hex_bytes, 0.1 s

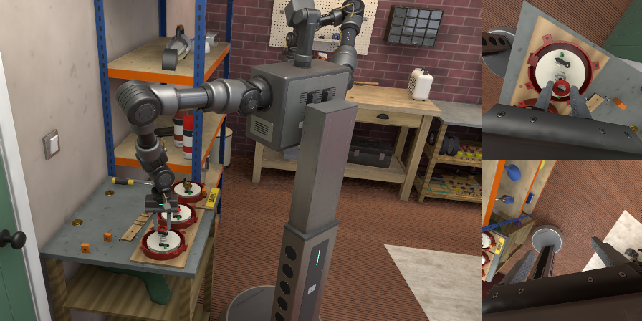R 282 497 1943, 0 100 0, 77 0 63, 110. L -219 850 1169, 0 100 0, -99 0 -13, 33. Base. Camera 949, 3 44 90, 100 -7 0

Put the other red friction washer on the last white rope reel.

80080080080080080000080E7F980E800800800BAC800800800
